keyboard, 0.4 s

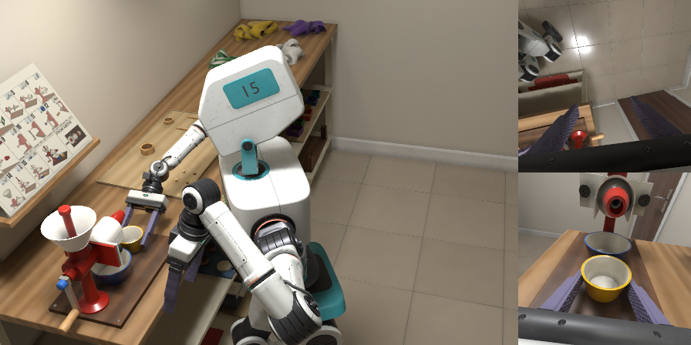R -487 1212 1429, -30 42 -86, -94 0 33, 79. L -239 944 934, -30 95 -5, -31 -15 -94, 102. Base. Camera 1264, -4 56 82, 100 7 0

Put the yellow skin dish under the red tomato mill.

R> d1 f2 s1 x10
